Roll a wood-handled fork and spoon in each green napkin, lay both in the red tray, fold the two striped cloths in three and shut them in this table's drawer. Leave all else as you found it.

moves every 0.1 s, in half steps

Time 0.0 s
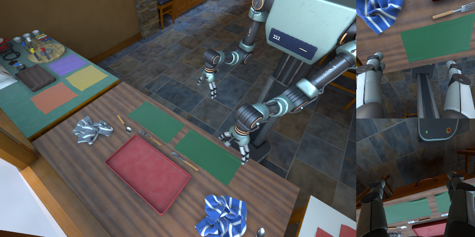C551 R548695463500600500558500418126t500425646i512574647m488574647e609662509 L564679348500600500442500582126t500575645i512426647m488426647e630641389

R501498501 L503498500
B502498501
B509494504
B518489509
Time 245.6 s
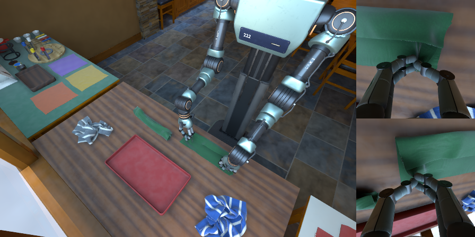C551 R515727394510595471578474444000t500496643i512505645m488506645e555655475 L568734349500598518579511439000t500504641i512493643m488493643e617639389

L500496503t500493497i500507498m500507498
L500498503501500502500
L500498503502500503500t500492496i500509497m500509497
L501498504t500491496
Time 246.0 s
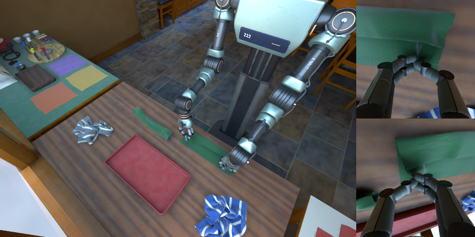C551 R515727394510595471578474444000t500496643i512505645m488506645e555655475 L567734349499598519579513440000t500505641i512494644m488493644e618638388

L501498504501500502500t500490495i500509496m500509496
L499498506501500502500t500488495i500510496m500510496
Lt500488494
L501498504501500502500i500511495m500511496
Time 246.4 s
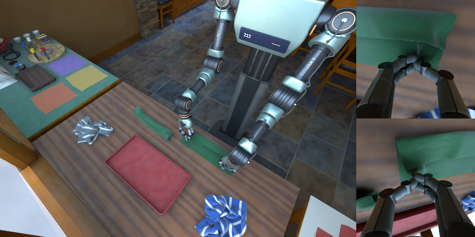C551 R515727394510595471578474444000t500496643i512505645m488506645e555655475 L567734349497598520579514440000t500504642i512494645m488493644e618639389

L502498503502500503500t500488494
Lm500512495
Lt500487493
Li500512495
hold
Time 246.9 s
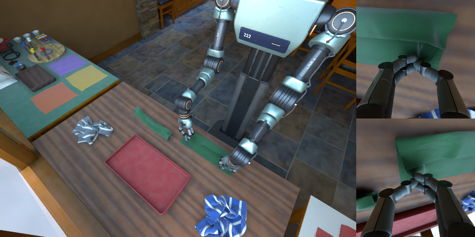C551 R515727394510595471578474444000t500496643i512505645m488506645e555655475 L567733349496598521579516440000t500504642i512494645m488494645e618639388

L502496503497500505500
L502494503495500509500
L507490505491500512500
L505486503491500512500
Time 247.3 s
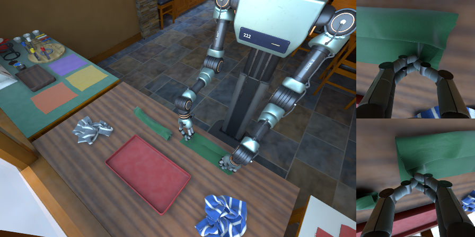C551 R515727394510595471578474444000t500496643i512505645m488506645e555655475 L567733349491598517578518440000t500505642i512495645m488494645e623644394

L507486505493500511500
L505484503493500513500
L507486505491500515500t500486493
L508488507490500516500
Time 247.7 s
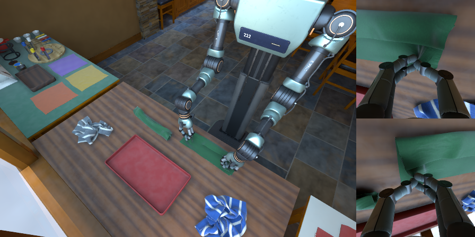C551 R515727394510595471578474444000t500496643i512505645m488506645e555655475 L568730350482598512576521438000t500504642i512495645m488494645e629650401

L509488508488500517500i500512494m500512495
L509488508489500519500
L509488508491500517500m500513494
L511488507490500516500
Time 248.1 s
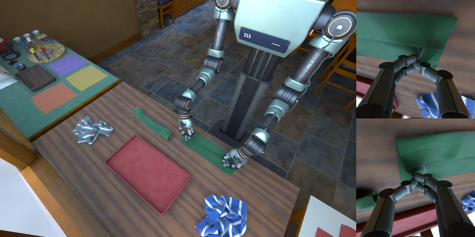C551 R515727394510595471578474444000t500496643i512505645m488506645e555655475 L569728351470595505573526437000t500504643i512494645m488494645e637655408

L508492507493500511500
hold
L500498500
hold
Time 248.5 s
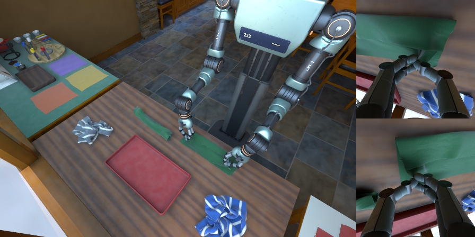C551 R515727394510595471578474444000t500496643i512505645m488506645e555655475 L570727352466594502572527436000t500504643i512494645m488494645e640656411

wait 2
L501498502
hold
L500500500
hold
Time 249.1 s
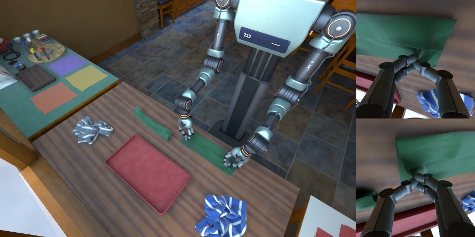C551 R515727394510595471578474444000t500496643i512505645m488506645e555655475 L570727352466594502572527436000t500504643i512494645m488494645e640656411

hold
hold
R500494510489500506500 L507494505491502507500
R499492518480500513500 L511490507483502514500
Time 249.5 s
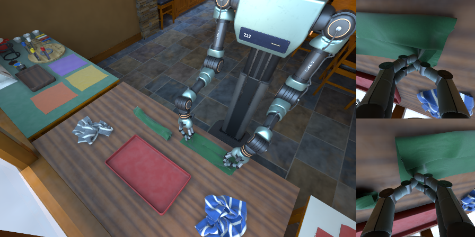C551 R515727394509594468579474444000t500496643i512505645m488506645e556656477 L570727351464593500571527435000t500504642i512494645m488494645e641656412

R501492524475500517500t500506497i500494498m500495498 L517488512481500518500
R502490522475498517500t500505498i500495498m500496498 L516488510481500518500
R503492520475498517500 L514492512481502518500
R504494518475500517500 L513492510480502516500
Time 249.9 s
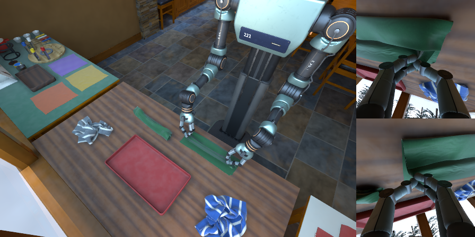C551 R515725399499588453582474449000t500496644i512505645m488506645e563658488 L573725353453588488567526431000t500504642i512494645m488494645e649658421

R505496519478500514500 L514494512482500516500
R508494519481500512500 L515494513482500516500i500513494
R510494520481500512500t500506497i500494498m500495498 L515494516484500515500
R513496520483500514500t500508496i500493497m500493497 L515494516483500514500
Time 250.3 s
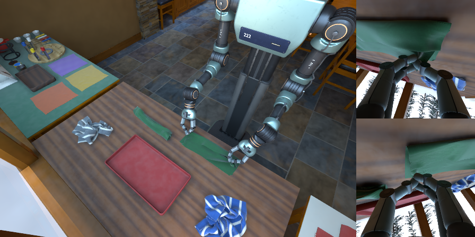C551 R516724402491580440585475453000t500497643i512504645m488505645e569659498 L575724355444580477564525427000t500504643i512494645m488494645e656659430

R513498520484498512500t500510494i500491496m500492496 L515494516484502512500
R512498519484498512500t500512493i500490495m500490495 L516496518484502515500t500486492m500513494
R512498519483500514500t500514493i500488495m500489495 L515498516484500515500
R514498517481500512500t500512494i500490495m500490496 L514500517485500514500
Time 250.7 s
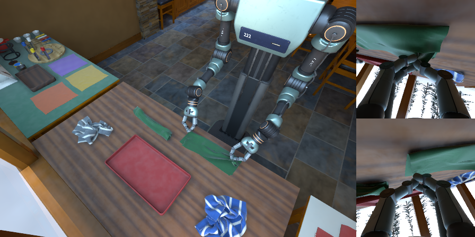C551 R518724405485573433587477456000t500498642i512503645m488503644e574658505 L578723358437572470562523425000t500504642i512495645m488494645e662658436

R512498516485500510500t500506497i500495498m500495498 L511498517489500511500
R511500514489500509500t500499500i500499500m500500501 L512498516489500509500
R512502516492500506500t500497501i500502501m500502501 L512500516491500507500
R512504516492500506500t500497501m500502501 L511500514491500507500
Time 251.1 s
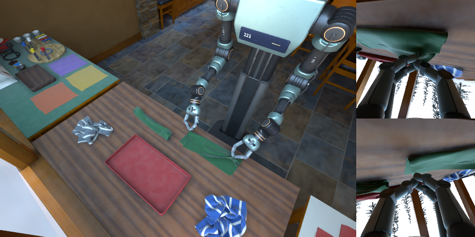C551 R520724408480564426588479458000t500497643i512504645m488504645e578657510 L580723361432564464560521423000t500504642i512495646m488494645e666657441

R511504514491500507500 L511502514491500507500
R511504514491500507500 L511502514491500507500
R513504513492500506500 L511502514492500506500
R511506514492500506500 L510502513492500506500
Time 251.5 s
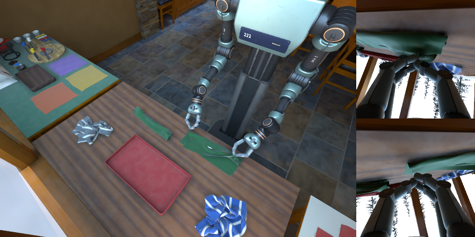C551 R523725411477558422589481460000t500495644i512505646m488505646e580656513 L582723364429558460559518421000t500504642i512495646m488494645e668656444

Rt500500501 L507502509
Rm500499500
Rt500501500i500499500
hold
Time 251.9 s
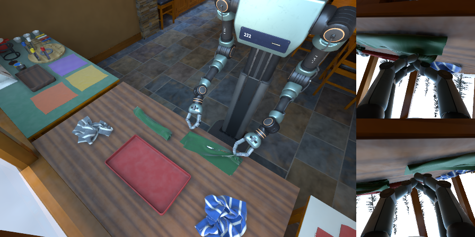C551 R524725412476556421590482460000t500495644i512505646m488505646e580655514 L583724365428556459559518421000t500504642i512495646m488494645e669655445

hold
Rt500501500
L500498503 B500501500
L495498507 B500504500
L489500511 B500508500
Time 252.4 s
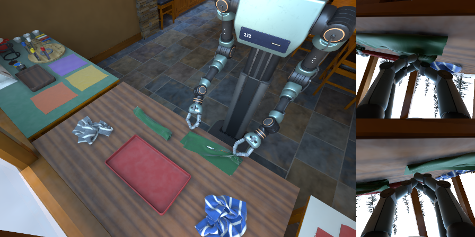C551 R524725412476556421590481460000t500496644i512505646m488505646e581655513 L583724365428556459559518421000t500504642i512495646m488494645e669655445

L485500514 B500511500
Ri500498499 L485500514 B500512500
L485498514 B500512500
L487498513 B500510500
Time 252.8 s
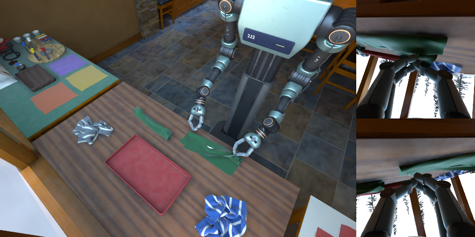C551 R528725408476556421590482460000t500496644i512504646m488505646e584655511 L583724365428556459559518421000t500504642i512495646m488494645e670655444

L489498509 B500507500
R500500503 L494498505
hold
L500498503
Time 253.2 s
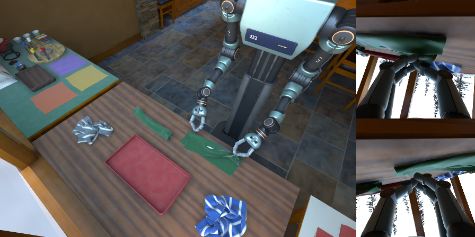C551 R529726407476556421590482460000t500496644i512504646m488505646e586655509 L583724365428556459559518421000t500504642i512495646m488494645e670655444

hold
hold
hold
R500492497504508489500
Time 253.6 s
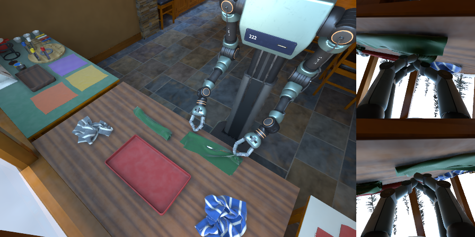C551 R529726408476556421590481460000t500496644i512504646m488505646e586655509 L583724365428556459559518421000t500504642i512495646m488494645e670655444

R497486492507516477500
R494484492508520471500t500499500i500501500m500500499
R494486492508520471500t500496501i500503500m500503500
R494486492511520471500t500493501i500506500m500505500
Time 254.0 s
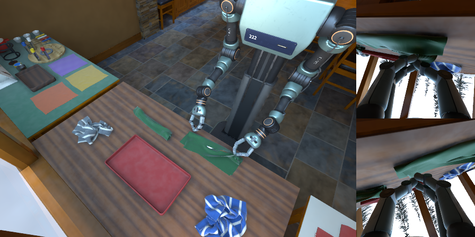C551 R528723406478564427580469448000t500495644i512505646m488506646e586656507 L583724365428556459559518421000t500504642i512495646m488494645e670655444

R493486491511522471500i500505501
R493488491509522473500t500495501i500505501m500504501
R494490489508522471500t500496500m500503500
R493490488509522470500
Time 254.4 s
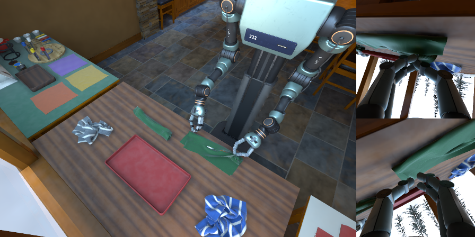C551 R527722405481572434565459436005t500489646i512510647m488510646e585657502 L583724365428556459559518421000t500504642i512495646m488494645e670655444

R493490491509520470500t500498500i500502500m500503500
R491490489508520471500i500502500
R491492489509520473500t500498500i500502500
R491494489509520473500i500502500
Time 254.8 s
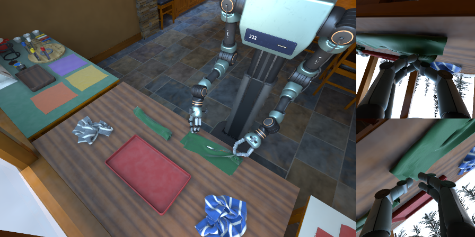C551 R525720402487580441545452425009t500486646i512513647m488513646e580658497 L583724365428556459559518421000t500504642i512495646m488494645e670655444

R491494489509520473500t500498500i500502500m500502500
R493496488509520470500
R492496486511522471500t500498500i500502500m500502500
R490496487512524476500t500499500
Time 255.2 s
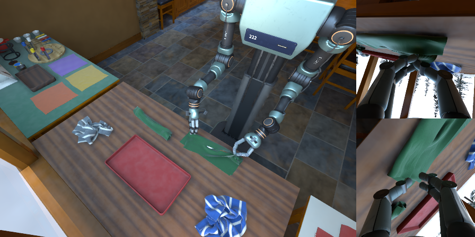C551 R523719399497586449521451416014t500484646i512515647m488515646e573659491 L583724365428556459559518421000t500504642i512495646m488494645e670655444

R490498485514528482500t500498500i500502500m500501500
R491500482515530483500t500499500m500501500
R491498479515530483500t500499500m500502500
R490498477516532485500t500499500
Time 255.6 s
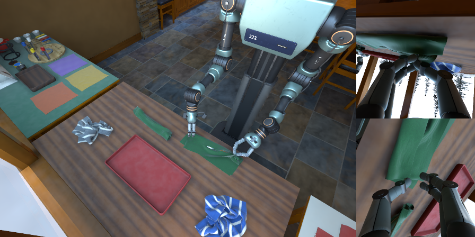C551 R521720396499591458496458409017t500482646i512517647m488516647e569658483 L583724365428556459559518421000t500504642i512495646m488494645e670655444

R490500477516530485500i500501500
R490502477515530483500t500499500
R488502479515530483500t500498500i500502500m500501500
R490502480516530485500
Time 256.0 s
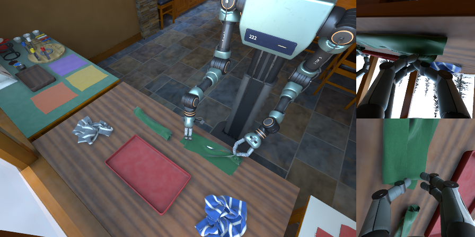C551 R519720392502595467475469408019t500482646i512517647m488517647e564656473 L583724365428556459559518421000t500504642i512495646m488494645e670655444

R491502479516532485500i500502500m500502500
R492504481516530485500t500499500
R493506485515530483500t500499500m500502500
R495508491515530483500t500499500i500501500
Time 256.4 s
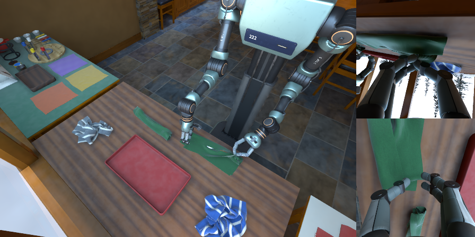C551 R517722387507598479450485415022t500480646i512519647m488519647e558652464 L583724365428556459559518421000t500504642i512495646m488494645e670655444

R496512495515530486500
R498526497511520494500
R500538500507508502500
R503528500
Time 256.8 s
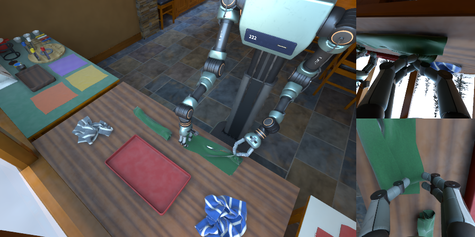C551 R516726386510598485437495422024t500479646i512520647m488520647e553649459 L583724365428556459559518421000t500504642i512495646m488494645e670655444

hold
R501500502
R501498502
hold
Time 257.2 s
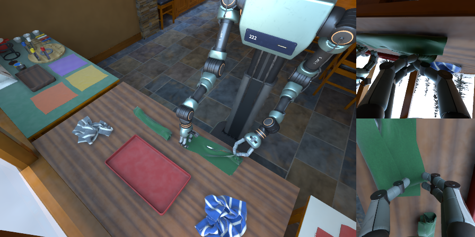C551 R516729386509599486437495422024t500479646i512520647m488520647e553649458 L583724365428556459559518421000t500504642i512495646m488494645e670655444

R506502498
R509508495
R509510495499500498500
R509510498
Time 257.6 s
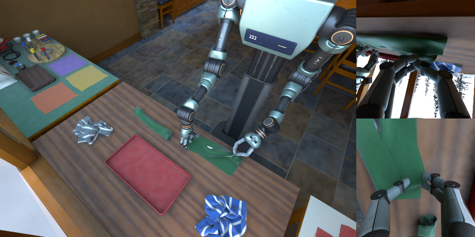C551 R517730386509599486437495422024t500479646i512520647m488520647e553648457 L583724365428556459559518421000t500504642i512495646m488494645e670655444

R506510501
R501510502
R500508503
R501506502t500501500i500499500m500499500
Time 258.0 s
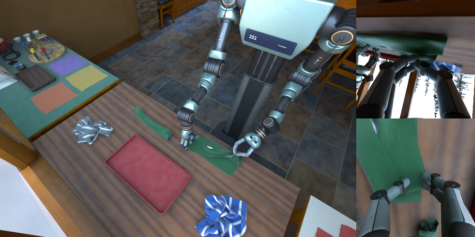C551 R518733385510598486437495422024t500479646i512520647m488520647e553648457 L583724365428556459559518421000t500504642i512495646m488494645e670655444

hold
hold
R501504502t500504499i500496499m500497499
R501504502497500500500t500508497i500493497m500493498
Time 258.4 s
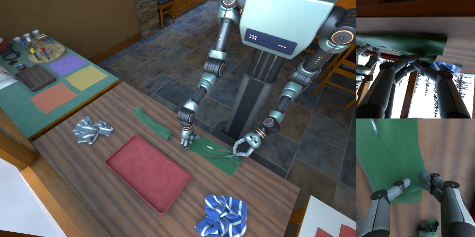C551 R518733385510598486437495422021t500480645i512519647m488519646e552648457 L583724365428556459559518421000t500504642i512495646m488494645e670655444

R502504503t500513495i500489496m500490497
R504502505t500514494i500488496m500489496
Rt500511496m500491497
R504498505t500504500i500496500m500496500
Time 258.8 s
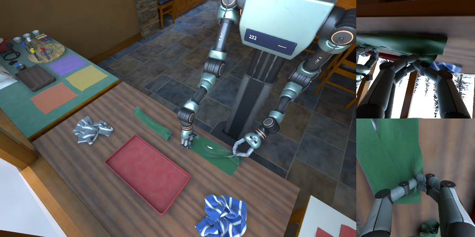C551 R518734386510598485437494422000t500495640i512507643m488508643e553648458 L583724365428556459559518421000t500504642i512495646m488494645e670655444

R504498505t500496503i500502502m500502502
R504498505t500494504i500504503m500503503
R504498505t500494503
R504500505t500496502
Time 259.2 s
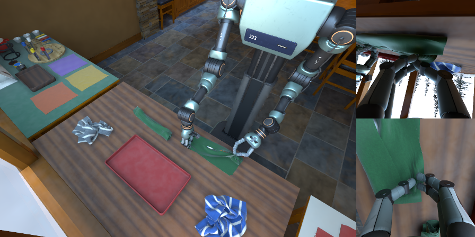C551 R519733386510598484437494422002t500491643i512509645m488509645e554649458 L583724365428556459559518421000t500504642i512495646m488494645e670655444

R504500505i500502500m500502501
R504502505t500497502i500502501m500503502
R505502506i500502501
Rt500500501i500499500m500501501
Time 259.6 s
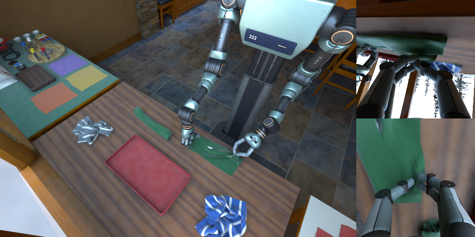C551 R519733387510598484437494422006t500488645i512511646m488511646e554649459 L583724365428556459559518421000t500504642i512495646m488494645e670655444

R505502506t500506498i500494498m500496499
Rt500511495i500490496m500492497
R505502506t500513494i500490496m500490496
R504502505497500500500t500511494i500491496m500490496
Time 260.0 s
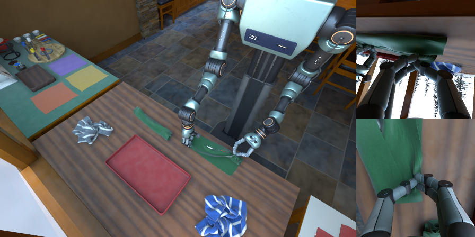C551 R519733387510598484437494422000t500495642i512505644m488507644e555650459 L583724365428556459559518421000t500504642i512495646m488494645e670655444

Rt500512494i500491496m500489496
R502500503i500491497m500488496
Rt500511494i500492497
Rt500512494m500488495
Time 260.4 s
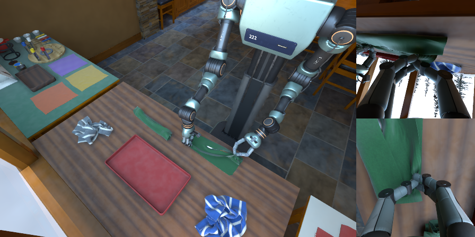C551 R520733387510598483437493422000t500497642i512501643m488506645e555650460 L583724365428556459559518421000t500504642i512495646m488494645e670655444

Ri500491496
hold
Rm500488495
Rt500513493
R504500505497500500500
R503498508493498501500m500487494
R503494510490498500500
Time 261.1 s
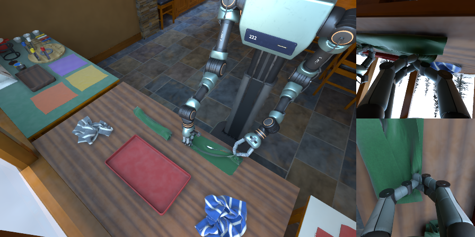C551 R520733388510598480438491422000t500498642i512501644m488506645e556651462 L583724365428556459559518421000t500504642i512495646m488494645e670655444

R501490512490500500500
R501486512490500500500
R503482513491500502500
R502480516491500502500i500490495
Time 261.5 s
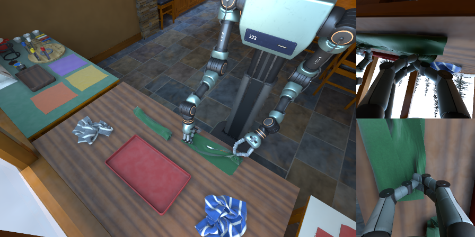C551 R521730390509596474438485423000t500498642i512501644m488506645e559654468 L583724365428556459559518421000t500504642i512495646m488494645e670655444

R504480518492500499500
R501486512494498499500
hold
hold
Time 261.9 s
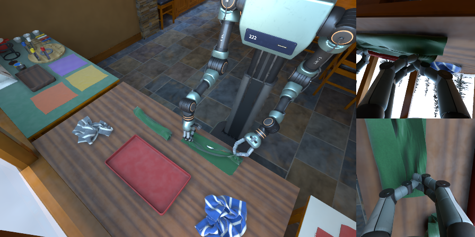C551 R521728392510595471439483423000t500498642i512501644m488506645e561655472 L583724365428556459559518421000t500504642i512495646m488494645e670655444

hold
hold
hold
R502492509495500504500
R503488513491500507500 L500498500
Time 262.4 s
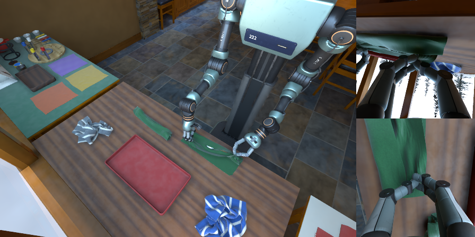C551 R521728392509595470439482423000t500498642i512501644m488506645e561656473 L583724365428556459559518421000t500504642i512495646m488494645e670655444

R504488518487500510500 L500496500
R504488518486500508500 L500496500
R502490519486500508500 L500496500
R501490517486500508500
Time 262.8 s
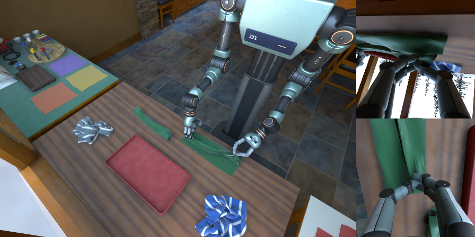C551 R521726395503592461440471425000t500498642i512501644m488506645e566658480 L583723365428556459559518421000t500504642i512495646m488494645e670655444

R504492518489500509500
R504492518489500509500 L500498500
R506494518487500510500
R506496518487500510500
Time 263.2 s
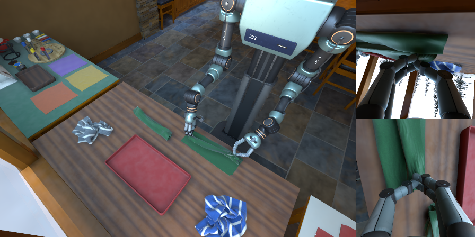C551 R521724398498589455442462428000t500498642i512501644m488505645e571659488 L583723364428556459559518421000t500504642i512495646m488494645e669655444

R506498518486500511500
R505498519483500511500
R506500521483498511500
R509500521484498512500
